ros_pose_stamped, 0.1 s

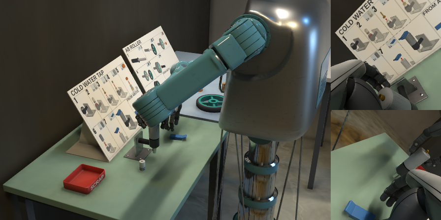R 369 -24 63, 0 0 -100, -5 100 0, 37, tips 15 21 124, 21 73 126, 4 72 125. L 372 134 141, 0 0 -100, -97 -24 0, 51, tips 15 -14 124, 21 -80 125, 4 -80 125. Base. Camera -300 1354 886, 41 -80 -44, -89 -45 -1
right_pose: {position: {x: 0.3686, y: -0.0245, z: 0.0633}, orientation: {x: -0.027, y: 1.000, z: 0.000, w: 0.001}}
right_gripper: {position: 0.0369}
right_thumb: {thumb_x: 0.0153, thumb_y: 0.0206, thumb_z: 0.1241}
right_index: {index_x: 0.0215, index_y: 0.0727, index_z: 0.1256}
right_middle: {middle_x: 0.0039, middle_y: 0.0723, middle_z: 0.1249}
left_pose: {position: {x: 0.3720, y: 0.1343, z: 0.1411}, orientation: {x: -0.789, y: 0.615, z: 0.001, w: 0.001}}
left_gripper: {position: 0.0507}
left_thumb: {thumb_x: 0.0151, thumb_y: -0.0139, thumb_z: 0.1245}
left_index: {index_x: 0.0215, index_y: -0.0796, index_z: 0.1253}
left_middle: {middle_x: 0.0037, middle_y: -0.0795, middle_z: 0.1251}
base: {forward: 0.0000, left: 0.0000, turn_left: 0.000}

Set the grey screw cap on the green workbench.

right_pose: {position: {x: 0.3683, y: -0.0245, z: 0.0632}, orientation: {x: -0.027, y: 1.000, z: 0.000, w: 0.001}}
right_thumb: {thumb_x: 0.0155, thumb_y: 0.0207, thumb_z: 0.1242}
right_index: {index_x: 0.0215, index_y: 0.0731, index_z: 0.1248}
right_middle: {middle_x: 0.0040, middle_y: 0.0721, middle_z: 0.1248}
left_pose: {position: {x: 0.3715, y: 0.1339, z: 0.1413}, orientation: {x: -0.623, y: 0.782, z: 0.000, w: -0.002}}
left_thumb: {thumb_x: 0.0150, thumb_y: -0.0141, thumb_z: 0.1245}
left_index: {index_x: 0.0215, index_y: -0.0796, index_z: 0.1252}
left_middle: {middle_x: 0.0037, middle_y: -0.0796, middle_z: 0.1251}
base: {forward: 0.0001, left: 0.0001, turn_left: 0.000}
